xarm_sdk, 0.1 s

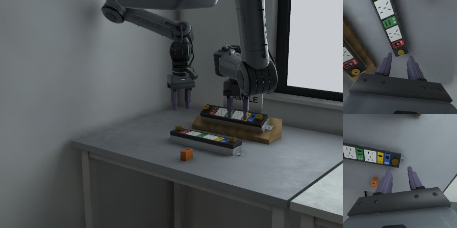R 303 -34 143, 1 0 -100, 47 -88 1, 42. L 272 212 139, 0 0 -100, -92 40 -1, 42. Base. Camera -1069 -1120 611, 67 69 -26, 72 -70 -1
right.set_servo_cartesian([303.1, -34.4, 143.1, 179.7, -0.1, 28.3])
right.set_gripper_position(383)
left.set_servo_cartesian([272.3, 211.5, 139.4, -179.6, -0.1, -113.7])
left.set_gripper_position(383)
base.move(0.0, 0.0, 0.0)

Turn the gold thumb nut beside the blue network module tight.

right.set_servo_cartesian([303.1, -66.6, 165.1, 179.8, 0.3, 28.3])
left.set_servo_cartesian([272.0, 197.9, 154.4, -179.9, -0.1, -113.6])
base.move(-0.1, 0.1, 0.0)
